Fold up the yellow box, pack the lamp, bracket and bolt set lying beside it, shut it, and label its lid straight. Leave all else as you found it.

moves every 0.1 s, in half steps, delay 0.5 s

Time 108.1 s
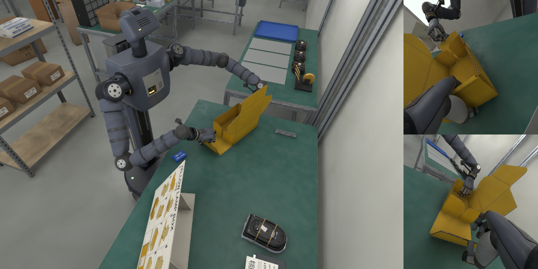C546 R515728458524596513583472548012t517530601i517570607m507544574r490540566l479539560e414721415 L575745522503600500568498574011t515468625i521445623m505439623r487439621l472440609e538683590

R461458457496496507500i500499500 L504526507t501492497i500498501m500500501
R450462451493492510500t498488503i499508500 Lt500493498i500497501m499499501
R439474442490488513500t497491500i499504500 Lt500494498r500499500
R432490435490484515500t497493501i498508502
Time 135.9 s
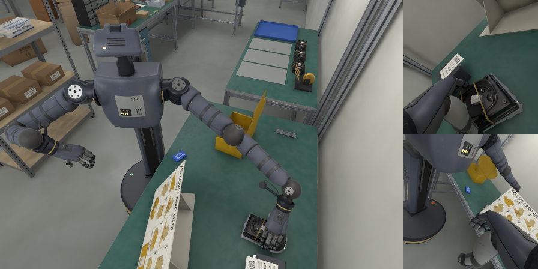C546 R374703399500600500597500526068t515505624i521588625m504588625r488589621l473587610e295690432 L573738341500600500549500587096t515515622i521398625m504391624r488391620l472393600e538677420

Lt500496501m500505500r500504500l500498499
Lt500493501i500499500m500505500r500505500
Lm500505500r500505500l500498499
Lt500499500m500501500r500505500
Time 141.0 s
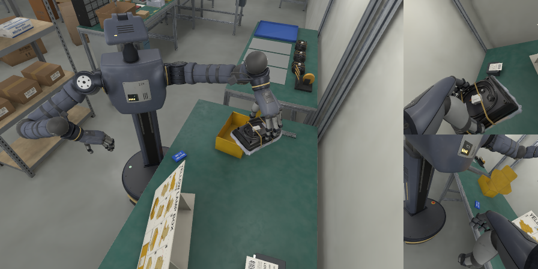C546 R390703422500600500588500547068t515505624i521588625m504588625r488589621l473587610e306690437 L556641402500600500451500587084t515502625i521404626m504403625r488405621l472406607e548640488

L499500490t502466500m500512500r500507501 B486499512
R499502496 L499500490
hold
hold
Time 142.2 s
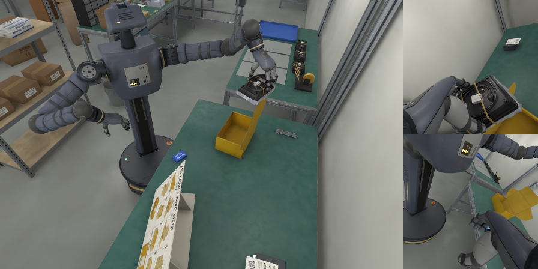C546 R399703449500600500576500565068t515505624i521588625m504588625r488589621l473587610e314690444 L566641466500600500433500574084t517502625i521404625m504404626r487405622l472406607e540640547

L444562546500478500500
L463582533500478503500
L478592527500478503500
L488594520501478501500e501526535
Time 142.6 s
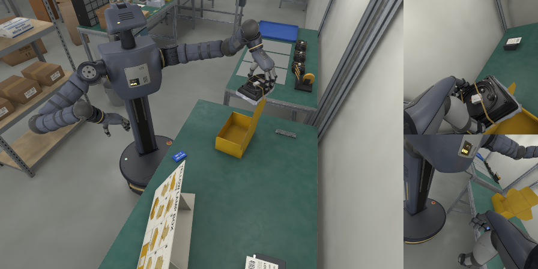C546 R399703448500600500576500565068t515505624i521588625m504588625r488589621l473587610e314690444 L563642467500600500431500572084t516502625i521403625m504403626r488405622l472406607e540641550

L496596513501478501500e500520528
L501596507500484500500
L507596504
L511596500500498500500
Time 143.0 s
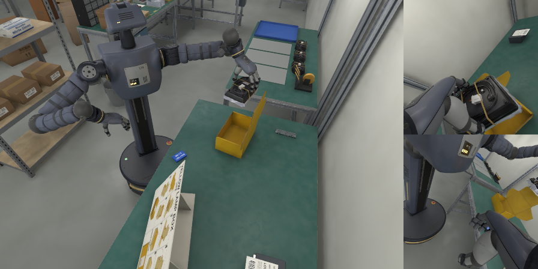C546 R399703449500600500576500565068t515505624i521588625m504588625r488589621l473587610e314690444 L551655477501600500420501560084t515502625i521404626m504404626r487405621l472406607e542648561

L513596499
L513594496
L514588495
L510552496
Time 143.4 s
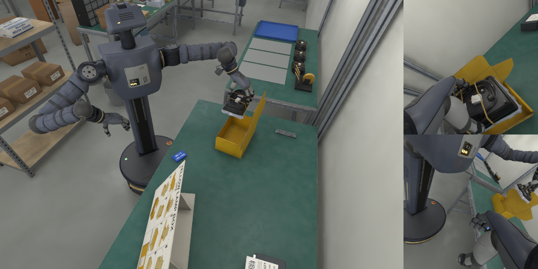C546 R399703449500600500576500565068t515505624i521588625m504588625r488589621l473587610e315690444 L550677481500600500412500547084t515502625i521404625m504403626r487405621l472406607e542654568

L503514500
hold
Lt499467500r501507501
hold
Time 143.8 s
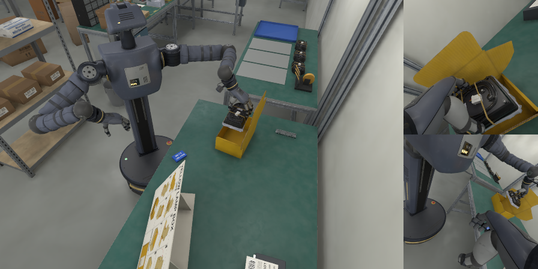C546 R399703449500600500576500565068t515505624i521588625m504588625r488589621l473587610e315690444 L553699480500600500411500546084t515502625i521404626m504403626r487405621l472406607e542660572

hold
L499498499
L499496499
hold
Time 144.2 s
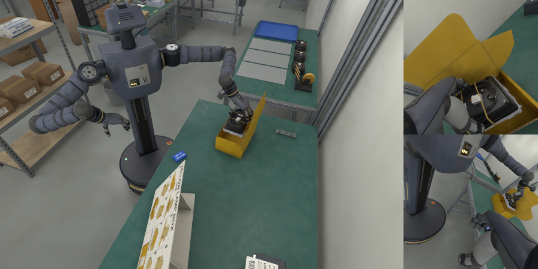C546 R399703449500600500576500565068t515505624i521588625m504588625r488589621l473587610e315690444 L554706480500600500411500546084t515502625i521404626m504403626r487405621l472406607e542662572

hold
hold
L502520493
L504542487
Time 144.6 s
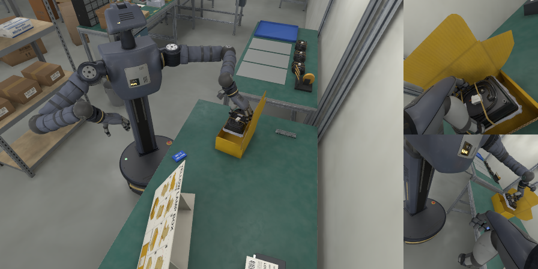C546 R399703449500600500576500565068t515505624i521588625m504588625r488589621l473587610e315690444 L554706480500600500411500546084t515502625i521404626m504404626r488405622l472406607e542662572

L504556490
L501562496
L500566500e500508497
L499564501
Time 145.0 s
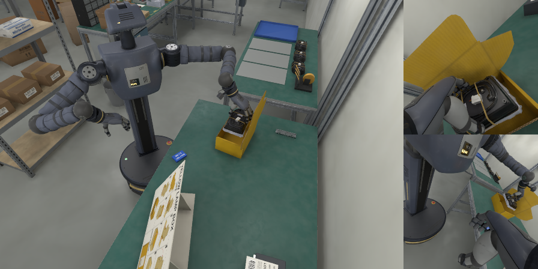C546 R399703449500600500576500565068t515505624i521588625m504588625r488589621l473587610e315690444 L554706479500600500411500546084t515502625i521404626m504404626r488405622l472406607e542662572

L499562501
L499562501
L501546501
L499530501t500475501i499514502m500508500r501504500
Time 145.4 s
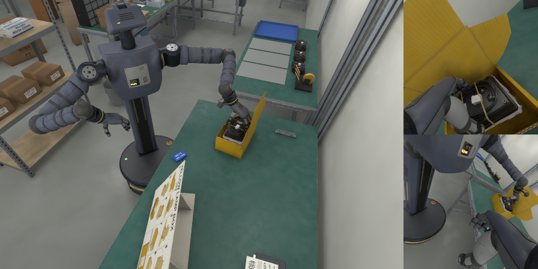C546 R399703449500600500576500565068t515505624i521588625m504588625r488589621l473587610e315690444 L555720477500600500411500546084t515502625i521404626m504404626r488405622l472406607e542665570

L499512501t500492501i500505501m500503500r500501500
L499502501t500501500i500499500m500499500r500499500l500499500
Lt500502500i500498500m500498500r500498500l500498499
Lt499503500i500497500m500497500r500497500l500497499
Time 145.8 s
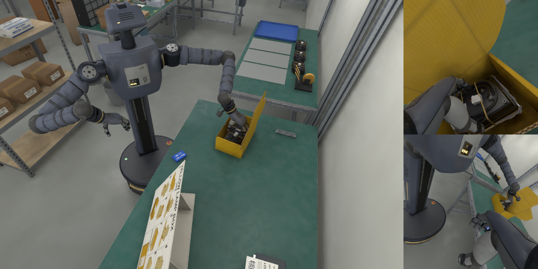C546 R399703449500600500576500565068t515505624i521588625m504588625r488589621l473587610e315690444 L555734478500600500411500546084t515502625i521404626m504404626r488405622l472406607e542668568

Lt500503500i500499501m500496500r500496500l500495498
Lt500506499i500494499m500493500r500493500l500493496
Lr500493500l500492496
Lt500503499
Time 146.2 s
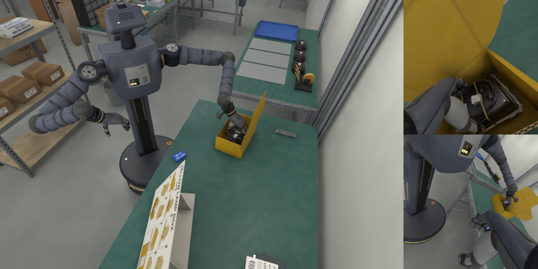C546 R399703449500600500576500565068t515505624i521588625m504588625r488589621l473587610e315690444 L555737478500600500411501546087t515505625i521402625m504403626r487404622l472406607e542670568

Lr500497500
hold
hold
L500464500
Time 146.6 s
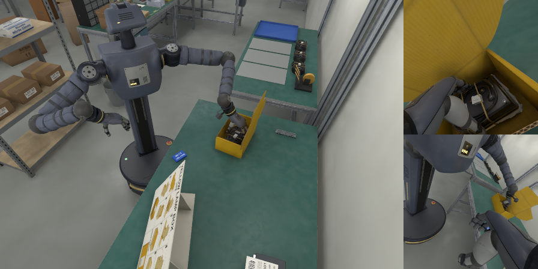C546 R399703449500600500576500565068t515505624i521588625m504588625r488589621l473587610e315690444 L555737478500600500411500546096t515510624i521398625m504397626r487398622l472401605e542670568

L500428500
L497414500
L493416498t500501500m500499500r500501500l500501500
L485412493501502501500t500496501i500503501m500501500
L478408485500508503500t500498501m500502500r500503500l500501501e503474492
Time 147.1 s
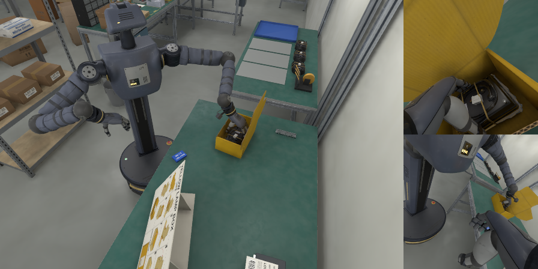C546 R399703449500600500576500565068t515505624i521588625m504588625r488589621l473587610e315690444 L555737478500600500411500546096t515512623i521395625m504395626r487394622l472396602e542670568

L479406481499518501500t500494502i500504501r500503500l500501501e503472497
L485406484499528501500t501485503i500508502m500505500r500506500l500504503
L492406491499534504500t500496501i500504500r500504500l500501501
L500404497497534503500t500498499i500503499m500504499r500504500l500503501
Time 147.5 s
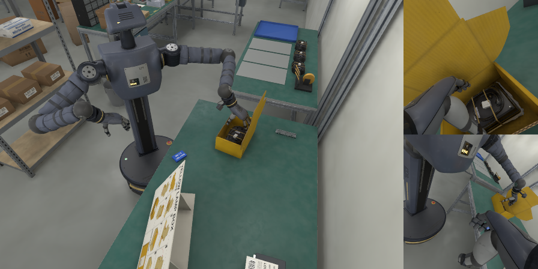C546 R399703449500600500576500565068t515505624i521588625m504588625r488589621l473587610e314690444 L554719478501600500411501546096t515512623i521395624m504395626r487394622l472396603e542665570

L508406506497534503500t500502499i500501499m500504500r500504500l500503501
L513408513499534504500t500500499i500503499m500505500l500505502
L515410521497534503500t500497499i500505500m500505500r500504500l500504502
L519412529497534503500i500505500m500505500r500504500l500504502
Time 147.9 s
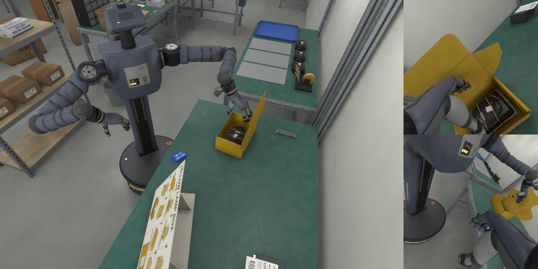C546 R399703449500600500576500565068t515505624i521588625m504588625r488589621l473587610e314690444 L550699474499600499418500557092t515505625i521400626m504397626r487398622l472398604e542660569

L526416536497534503500t500496500i500505500m500505500r500504500
L530418540497536503500t500494500i500505500m500505500r500507500l500505501e497480508
L532422544497536503500t500494500i500505500m500505500r500504500
L530432546497532503500t500495500i500504500m500505500r500504500
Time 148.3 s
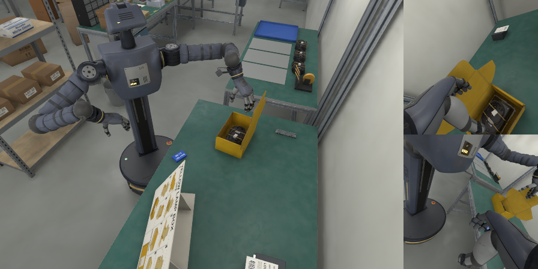C546 R399703449500600500576500565068t515505624i521588625m504588625r488589621l473587610e314690444 L551678475496600498436499577084t515502625i521404625m504403625r487403622l473405607e542656571

L519460529499520501500t500499500i500501500m500501500r500504500
Lt500491500i500505500m500502500
Lt500497500i500501500m500502500
Lt500492500i500504500m500503500
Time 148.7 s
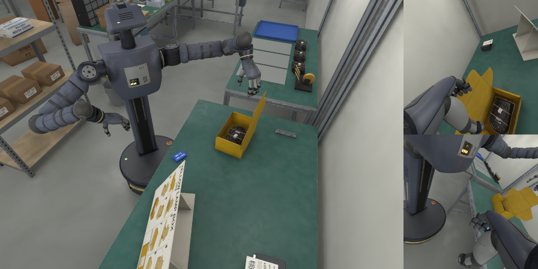C546 R399703449500600500576500565068t515505624i521588625m504588625r488589621l473587610e314690444 L556659483493600497459500591073t515498624i521411625m504409625r487408622l473410609e541652573

Lt500502500i500499500
hold
Li500498500
L501502501
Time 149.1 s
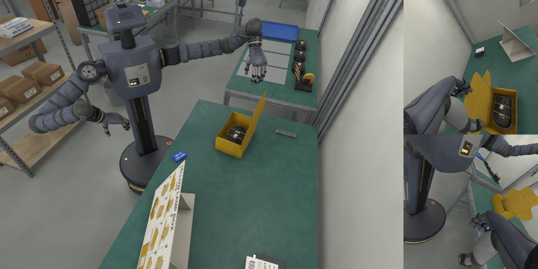C546 R399703449500600500576500565068t515505624i521588625m504588625r488589621l473587610e314689444 L560649489492600497473501596064t515493624i521415625m504412625r487414622l473413609e541650573

hold
hold
hold
B503500501
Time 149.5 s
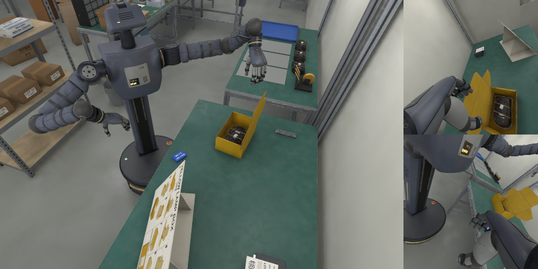C546 R399703449500600500576500565068t515505624i521588625m504588625r488589621l473587610e314689444 L560649489492600497473501596059t515490624i521416625m504415625r487415622l473413609e541650573

B512500503
B525500509
L502504490503500500500 B537501519
B547502527
L509504497 B555503528
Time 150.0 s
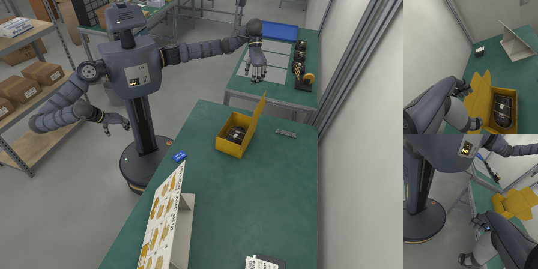C546 R399703449500600500576500565068t515505624i521588625m504588625r488589621l473587610e314689444 L561650489492600497473501596060t515491624i521416625m504415625r487415622l473413609e541651573

B560503528
B562504526
B562504524
B559504520
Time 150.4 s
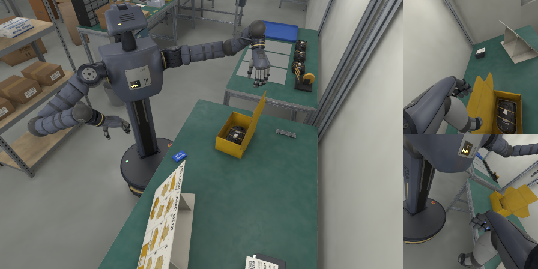C546 R403703441500600499576500565068t515505624i521588625m504588625r488589621l473587610e319689436 L564649480492600497473500596060t515491624i521416625m504415625r487415622l473413609e546650564

B553503516
L497498503 B544503512
B534503509
B522503504
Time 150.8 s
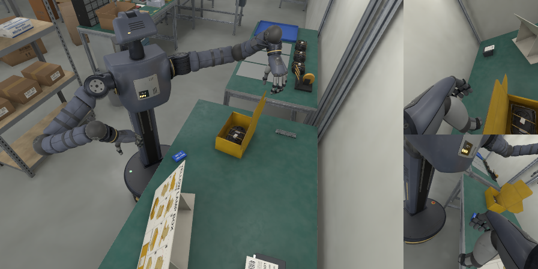C546 R423703418500600500571500570068t515505624i521588625m504588625r488589621l473587610e339689408 L582649469492600497467500594060t515491624i521416625m504415625r487415622l473413609e557650551

B509502498
hold
hold
hold
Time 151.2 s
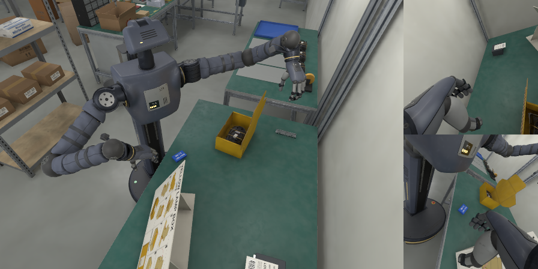C546 R442703398500600500567500574068t515505624i521588625m504588625r488589621l473587610e358689384 L598650458492600497462499592060t515491624i521416625m504415625r487415622l473413609e568650539

hold
hold
hold
hold
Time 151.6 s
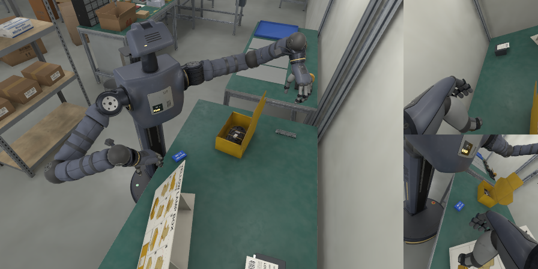C546 R446703394500600500567500574068t515505624i521588625m504588625r488589621l473587610e363689379 L601650454492600497461500592060t515491624i521416625m504415625r487415622l473413609e571650535

hold
hold
L527534502500510500500 B500500500
L554566507500520500500
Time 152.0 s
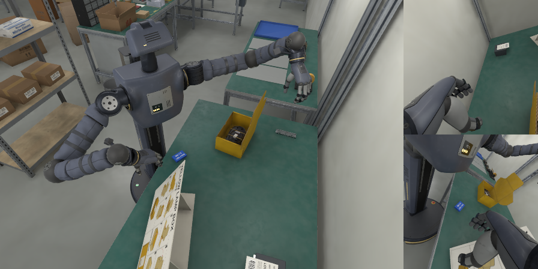C546 R446703394500600500567500574068t515505624i521588625m504588625r488589621l473587610e362689379 L601650455492600497461500592060t515491624i521416625m504415625r487415622l473413609e571650536

L561580514500522500500
L555582517500522500500
L546582522500522500500
L541582528500522500500t500498500i500501500r500501500l500501500
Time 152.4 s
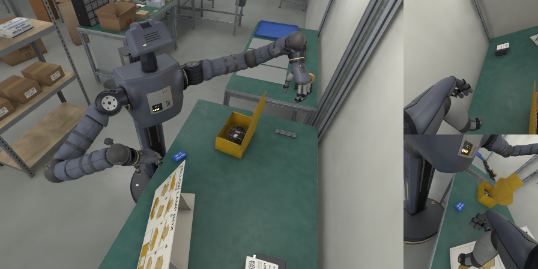C546 R446703394500600500567500575068t515505624i521588625m504588625r488589621l473587610e363689379 L601649455492600497461500592060t515491624i521416625m504415625r487415622l473413609e571650536

L538584533499522499500t500499500m500501500
L535586536499522499500
L529584539500522500500
L523584541500522500500t500499500r500501500
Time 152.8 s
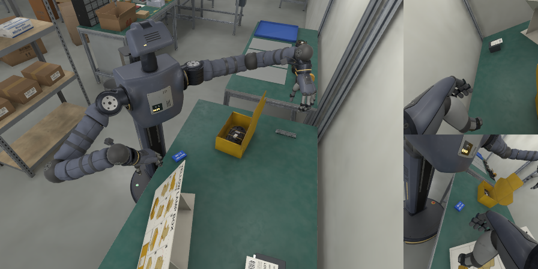C546 R446703394500600500567500575068t515505624i521588625m504588625r488589621l473587610e363689379 L613666457491600498476500597060t515491624i521416625m504415625r487415622l473413609e571655537

L519584546500522500500m500501500
L516584548500522500500e500508503
L515584550501522499500e500510497
L513580551501522499500t500499500r500501500l500501500
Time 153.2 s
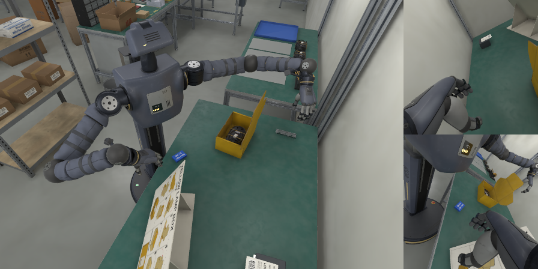C546 R446703394500600500567500575068t515505624i521588625m504588625r488589621l473587610e363689379 L621685464491600499493500600059t515490624i521416625m504416625r487415622l473414609e570659539

L508582551500522500500t499500500i500501500
L506582552500522500500
L503580555500522500500
L501574552500520500500
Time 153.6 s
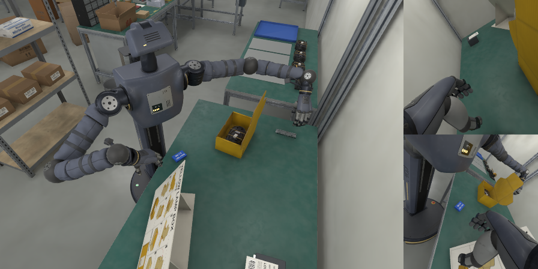C546 R446703394500600500567500575068t515505624i521588625m504588625r488589621l473587610e363690379 L626704474491600501510500600058t515489624i521416625m504417625r487416622l473414609e570662539

L499546531500514500500
L500514508
L500498500501500499500
hold
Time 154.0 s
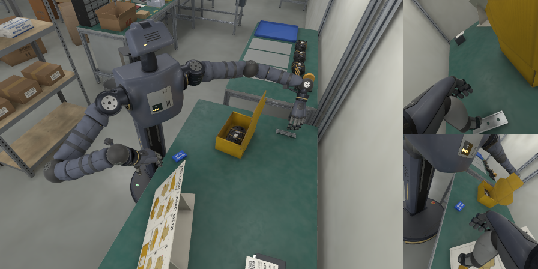C546 R446703394500600500567500575068t515505624i521588625m504588625r488589621l473587610e363689379 L628722486491600502526500596057t515489624i521417625m504417625r488417622l473415609e571667537

hold
L504534499
L507564496500498500500
L503564494
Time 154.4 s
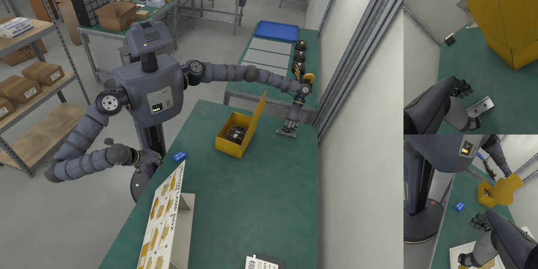C546 R446703394500600500567500575068t515505624i521588625m504588625r488589621l473587610e363689379 L628733493491600503536501593057t515489624i521417625m504417625r488417622l473415609e571671533

L501548499
L499526501
hold
Lt500495500i500505500m500504501r500505500l500505500
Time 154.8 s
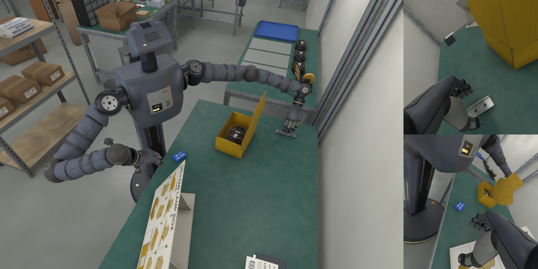C546 R446703394500600500567500575068t515505624i521588625m504588625r488589621l473587610e363689379 L629735493492600503536500593057t515489624i521417625m504417625r488417622l473415609e571673532

hold
Li500505500m500504501r500505500l500505500
Lt500496500i500505500m500505500r500505500l500505500
Lt500496500i500505500m500505500r500506500l500505500
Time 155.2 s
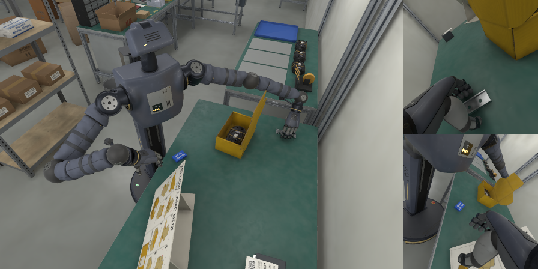C546 R446703394500600500567500575068t515505624i521588625m504588625r488589621l473587610e363689379 L629745492492600502535501594057t515489624i521417625m504418625r488417622l473415609e571678525

Lt500496500i500505500r500506500l500505500
Lt500496500i500505500m500505500r500506500l500505500
Lt500496500i500505500r500506500l500505500
Lt500496500i500505500r500506500l500505500
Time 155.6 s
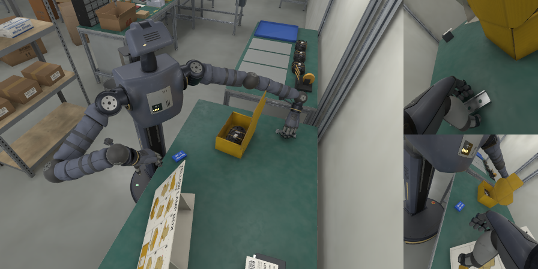C546 R446703394500600500567500574068t515505624i521588625m504588625r488589621l473587610e363689379 L629745492492600502535501594049t515485624i521422625m504419625r488422622l473420609e571678526

Lt500496500i500505500m500505500r500506500l500505500
Lt500496500i500505500r500503500l500505500
Lt500498500i500505500r500500499l500505500
Lt501500500i501500500m500504501l500505500
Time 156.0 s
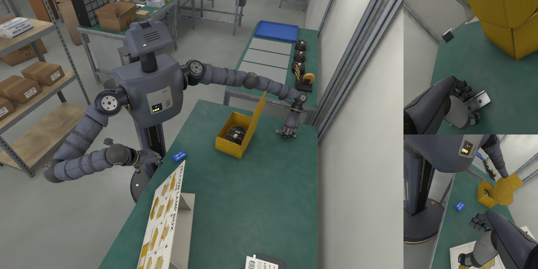C546 R446703394500600500567500574068t515505624i521588625m504588625r488589621l473587610e363689379 L629745492492600502535501594041t515481624i521428625m504421625r488428622l473426609e571678526

Lm500504501l500505500
Ll500505500
Lt500499500m500505500l500505500
Li499500500m500505500l500505500
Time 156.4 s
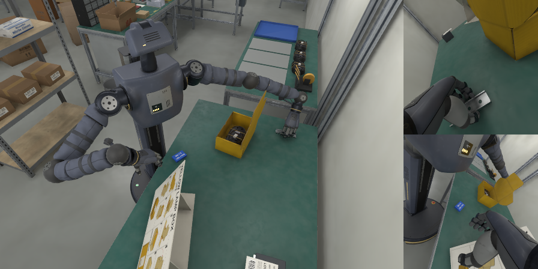C546 R446703394500600500567500575068t515505624i521588625m504588625r488589621l473587610e363689379 L629745492492600502535501594034t515478625i521433626m504424625r487434622l473432609e571678526

Lm500505500l500505500
Lm500505500l500505500
Lm500505500l500504500
Lm500505500
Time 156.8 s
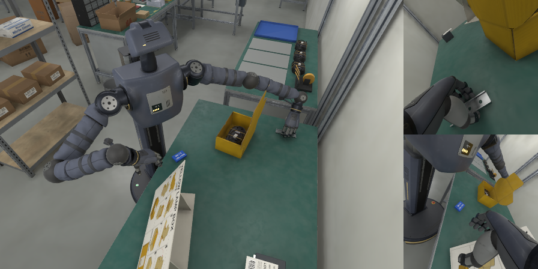C546 R446703394500600500567500575068t515505624i521588625m504588625r488589621l473587610e363689379 L629745492492600502535501594034t515479625i522433626m504426625r487433621l473438609e571678526

Lm500505500
Lm500505500
hold
Lt500491499i500505499m500501500l500491500
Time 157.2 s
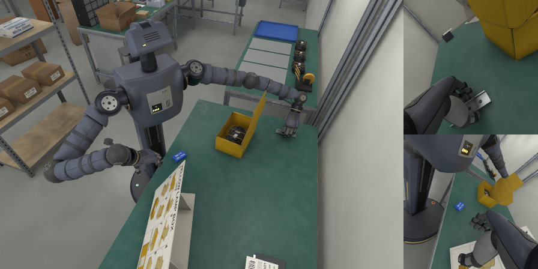C546 R446703394500600500567500575068t515505624i521588625m504588625r488589621l473587610e363689379 L629745492492600502535501594033t515478625i521432626m504429625r487433621l472444609e571678526

Lt501479495i500511497m500503499r500501500l500490500
Lt503469490i500516495m500506498r500503499
Lt503468488i499517494m500509497
Lt503468489i499519494m500510497r500504499l500500499
Lt503469489l500501500
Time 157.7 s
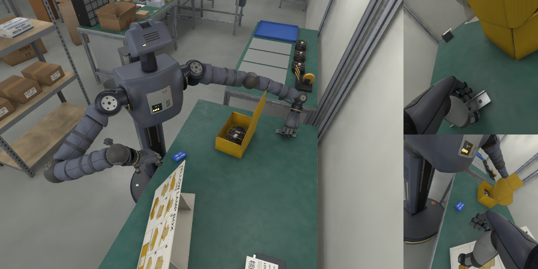C546 R446703394500600500567500575068t515505624i521588625m504588625r488589621l473587610e363689379 L629745492492600502535501594031t515478625i521432626m504434625r487433621l472447609e571678526

hold
Lt502469489
hold
L503494503
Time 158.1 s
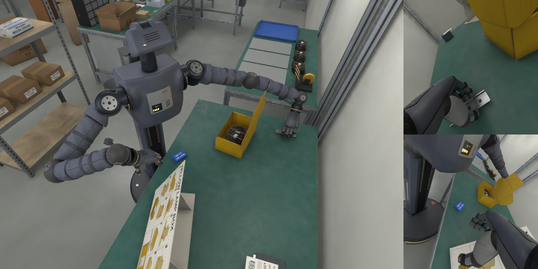C546 R446703394500600500567500575068t515505624i521588625m504588625r488589621l473587610e363689379 L629745492492600502535501594026t516474624i521433626m504433625r487433621l472437609e571678526

L503478503
L501452496
L497428489
L496414476e498458527
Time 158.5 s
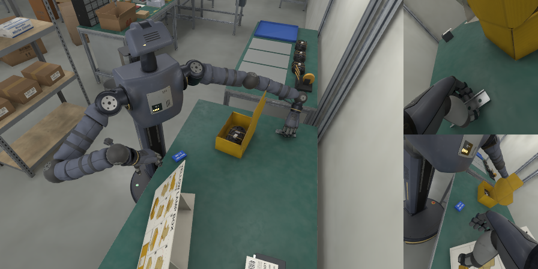C546 R446703394500600500567500575068t515505624i521588625m504588625r488589621l473587610e363689379 L629745492492600502535501594026t516474624i521433626m504433625r487434621l472438609e571678526

L492410460500496500500e500460523
L488412447500492500500e498468521
L483416445500492500500e500470517
L476418443500490500500
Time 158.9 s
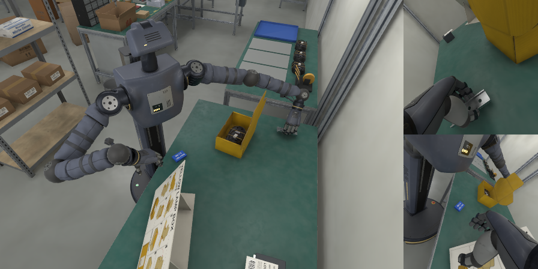C546 R446703394500600500567500575068t515505624i521588625m504588625r488589621l473587610e363689379 L629738492492600503535500594026t516474624i521433626m504433625r487434621l472438609e571675528

L470418440499488501500
L467422440499490501500
L464424440500490500500
L459426440500488500500
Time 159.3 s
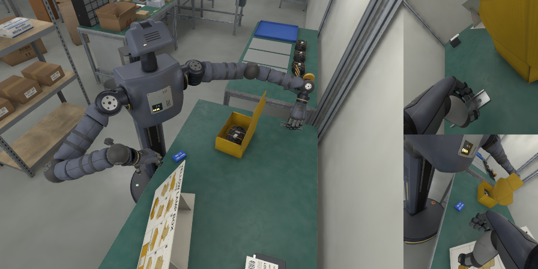C546 R446703394500600500567500575068t515505624i521588625m504588625r488589621l473587610e363689379 L627719483492600503532500595026t516474624i521433626m504433625r487434621l472438609e571667534

L456428440500488500500
L453430440500490500500
L450430440497490500500t501469489
L446432441497490500500
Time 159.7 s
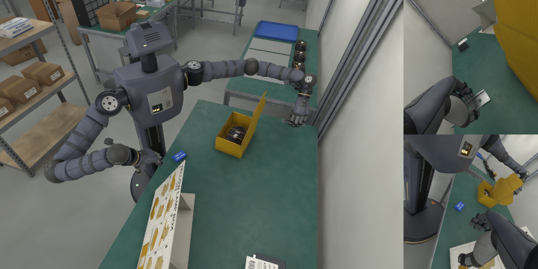C546 R446703394500600500567500575068t515505624i521588625m504588625r488589621l473587610e363690379 L621702469491600502524500597026t516474624i521433626m504433625r487434621l472438609e571663536

L443434444500490500500
L442434445500488500500
L440436444500488500500e506476472
L440438444500490500500e506472466
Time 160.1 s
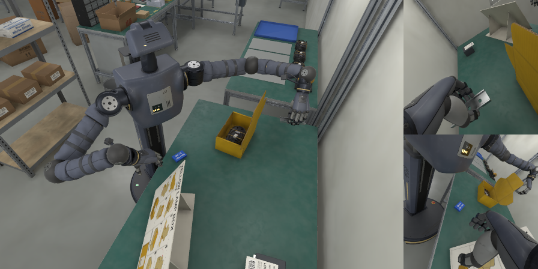C546 R446703394500600500567500575068t515505624i521588625m504588625r488589621l473587610e363690379 L611686456491600502516499599026t516474624i521433626m504433625r487434621l472438609e571660535

L437440444499490501500
L434440447499490501500
L434440447500490500500
L433442448500488500500
